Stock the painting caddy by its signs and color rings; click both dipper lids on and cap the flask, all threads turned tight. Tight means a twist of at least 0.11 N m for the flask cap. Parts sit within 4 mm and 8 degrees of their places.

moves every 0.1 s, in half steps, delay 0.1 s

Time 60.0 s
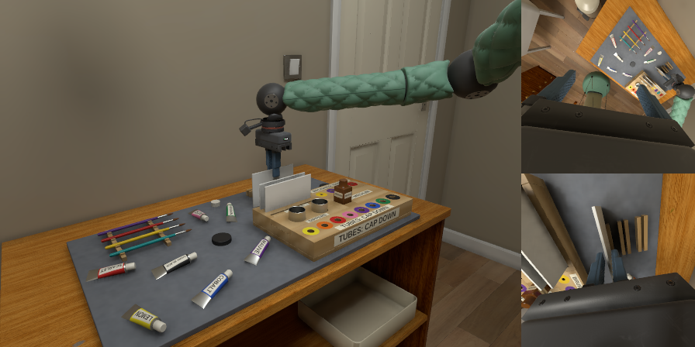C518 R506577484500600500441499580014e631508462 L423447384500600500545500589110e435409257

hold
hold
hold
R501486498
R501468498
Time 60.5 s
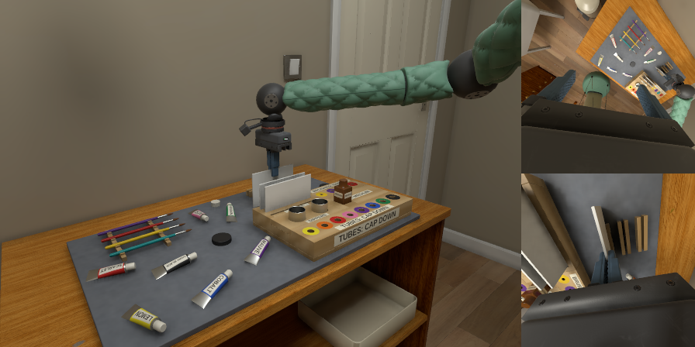C518 R506577484500600500441500580003e631507462 L423447384500600500545500589110e435409257

R502446497
R501428496
R503418485
R511408468
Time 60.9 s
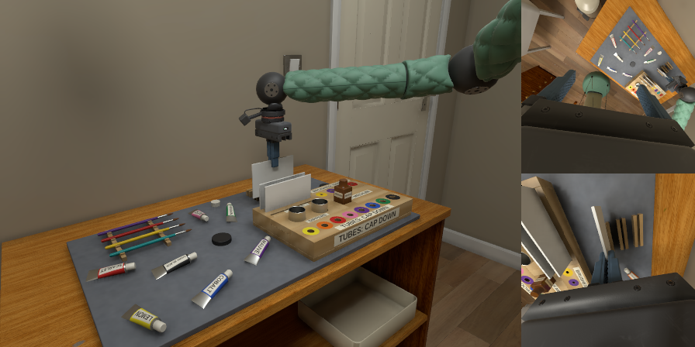C518 R506566484499600500441499580003e632503465 L423447384500600500545500589110e435409257

R521410448499500502500
R525420429498500503500
R530436415495500504500
R533448405495500504500
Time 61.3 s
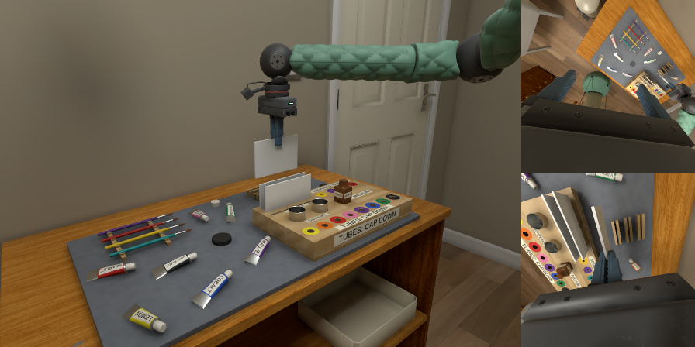C518 R510549472498600500441499580003e639496467 L423447384500600500545500589110e435409257

R535468402495502504500
R535494402495502504500
R530524415
R521552441
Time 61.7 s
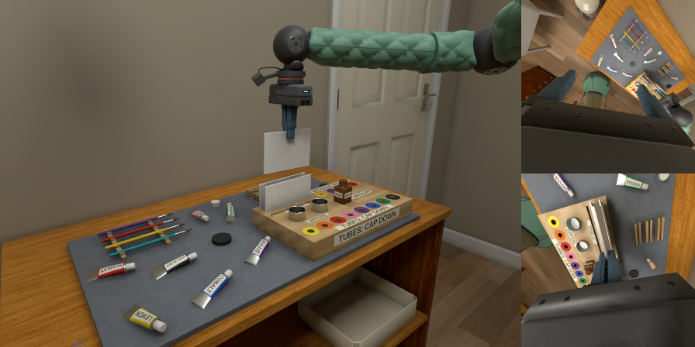C518 R517545453495600497441500581003e646494466 L423447384500600500545500589110e435409257

R512568464499500502500
R505564484
R503550492
R501534496
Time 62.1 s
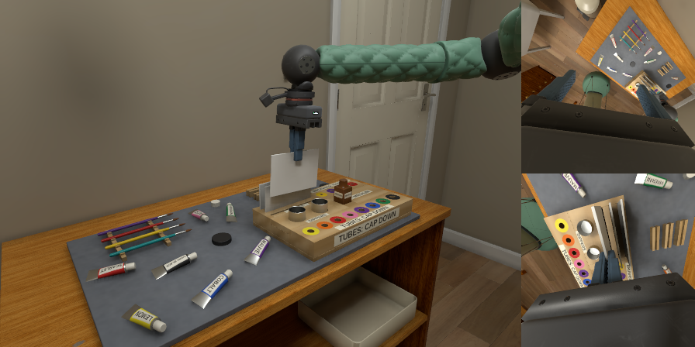C518 R519558447494600496441500581003e647498464 L423447384500600500545500589110e435409258

R502518497
R502506497
hold
hold
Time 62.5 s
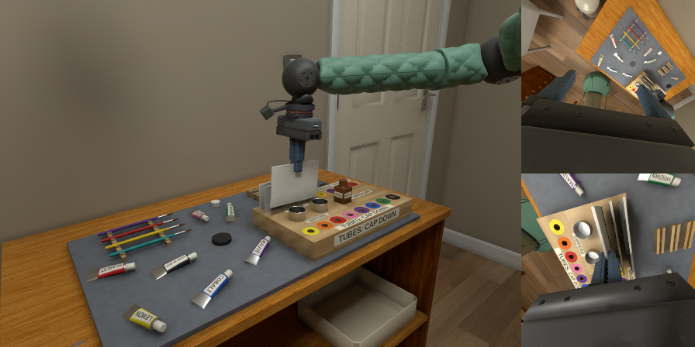C518 R519562447494600496441500581003e648499463 L423447384500600500545500589110e435409257

hold
R501498498
R501500498
R500502497499498502500
R500504497
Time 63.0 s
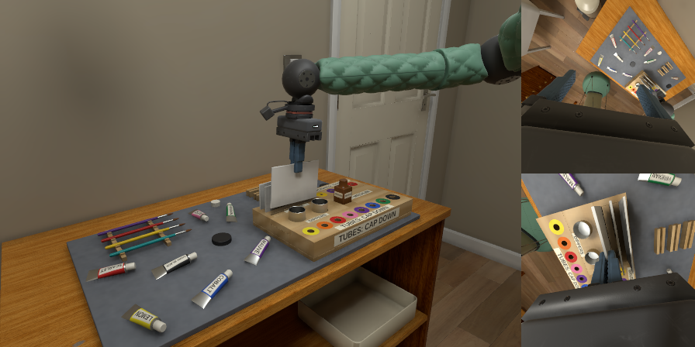C518 R519563447494600496441500581003e648500463 L423447384500600500545500589110e435409258

R501508498500500500500
R502512497
hold
hold
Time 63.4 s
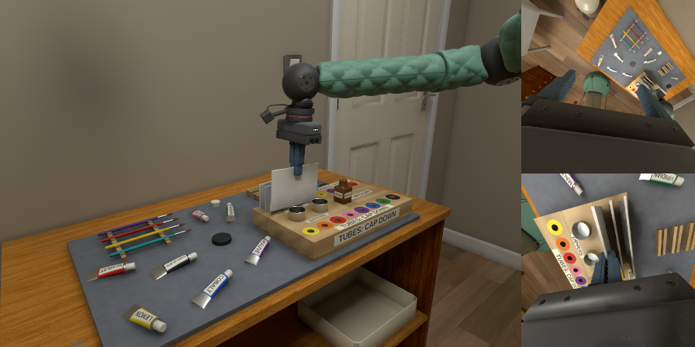C518 R519566447494600496441500581003e648501463 L423447384500600500545500589110e435409258

hold
hold
R504500501
R506504502
R503508500502500497500
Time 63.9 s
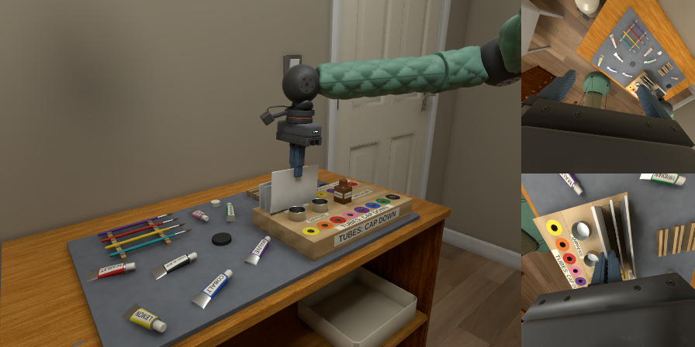C518 R519566447494600496441500581003e648500463 L423447384500600500545500589110e435409258

R499512494506500492500
R496522492507500490500
R493528492505500494500
R496528495
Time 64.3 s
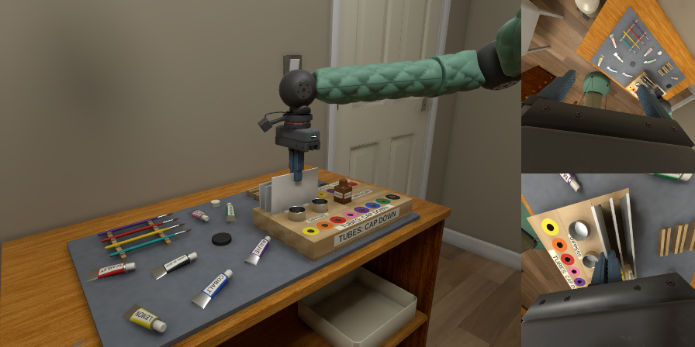C518 R518570446499600499441500581003e644505462 L423447384500600500545500589110e435409258

R501524496
R502512497
R502502497
hold
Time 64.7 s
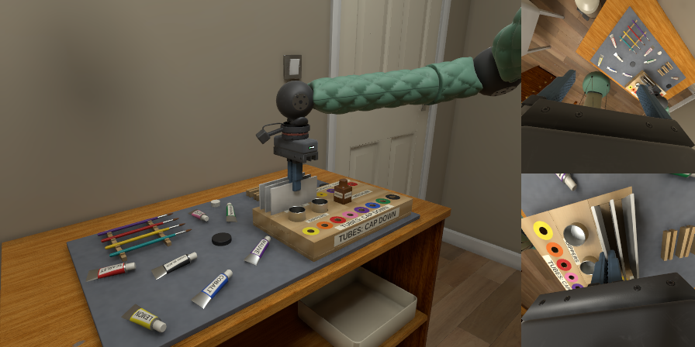C518 R518574446500600499441500581003e644506461 L423447384500600500545500589110e435409258

hold
R501498498500500500510
R501498498500500500508
hold
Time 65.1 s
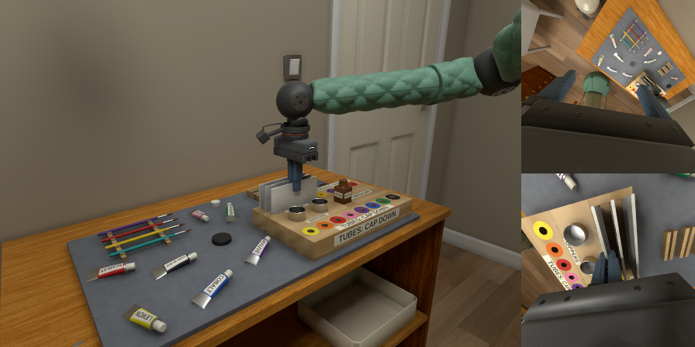C518 R518575446500600500441500581010e643506461 L423447384500600500545500589110e435409258

hold
hold
hold
hold
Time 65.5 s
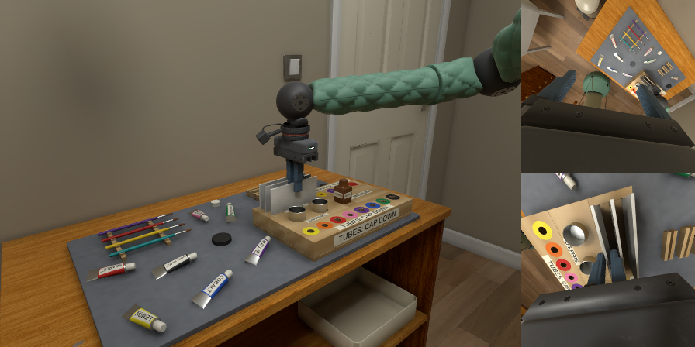C518 R518575446500600499441500581011e644506461 L423447384500600500545500589110e435409258

R500482497
R500466497
R501454498
R502452497
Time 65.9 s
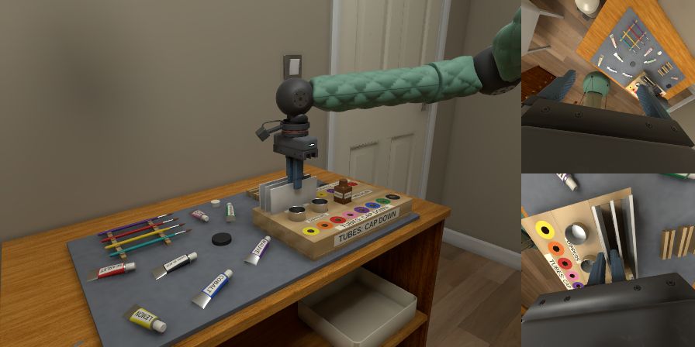C518 R518571446500600499441500581011e644504462 L423447384500600500545500589110e435409258

R502468497
R500486497
hold
hold
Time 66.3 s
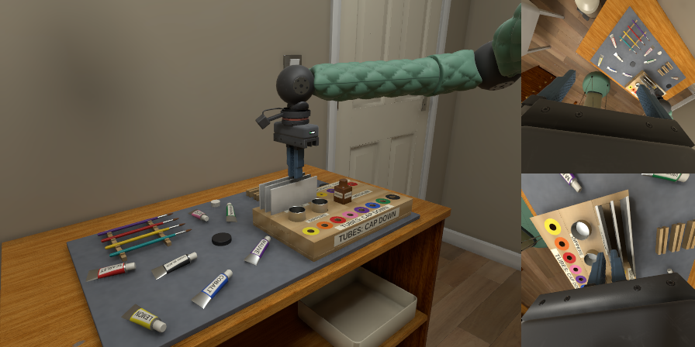C518 R518566446500600500441500581011e644503463 L423447384500600500545500589110e435409258

hold
R489474502505490494524
R474456508511478488500
R449464519521460481500
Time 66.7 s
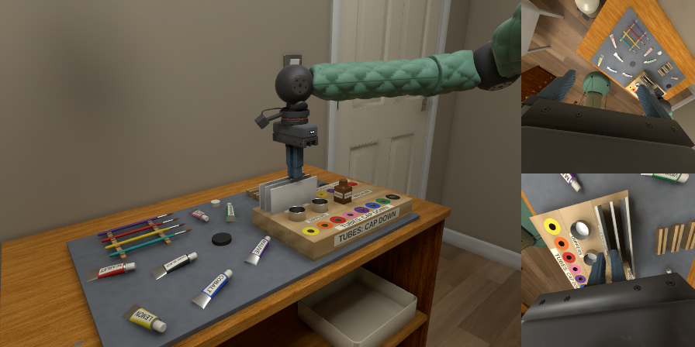C518 R516563447502600502437500578011e639504463 L423447384500600500545500589110e435409257

R431488529529444474500
R412506535537434473500
R404514539543430475500
R400518541549426481500
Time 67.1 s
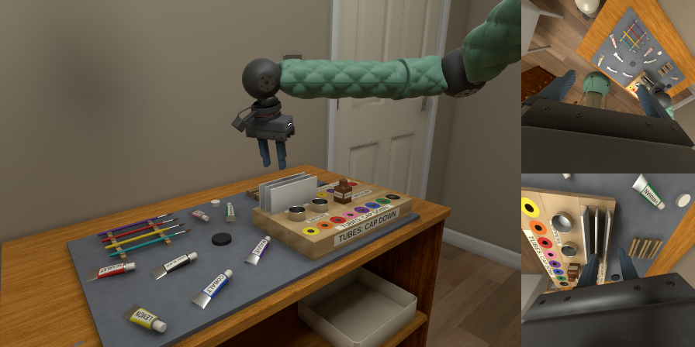C518 R501562454514595527411500546035e615508463 L422447384500600500545500589110e435409258

R400522541551428488500
R408536537546434494500
R420550528540444500500
R444562519529458501500
